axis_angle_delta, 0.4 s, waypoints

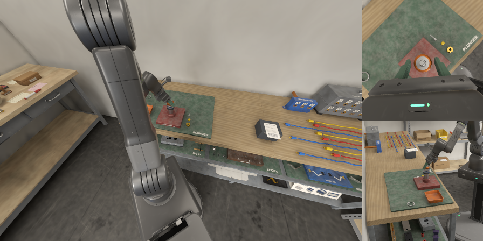R 470 -248 170, 6 -49 -87, -99 -13 0, 62. Base. Camera -100 -36 708, 56 -29 -77, -46 -89 0

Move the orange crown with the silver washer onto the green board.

position: -0.1 0.0 -0.1; gripper: 4.3
base: 0.0 0.0 0.0
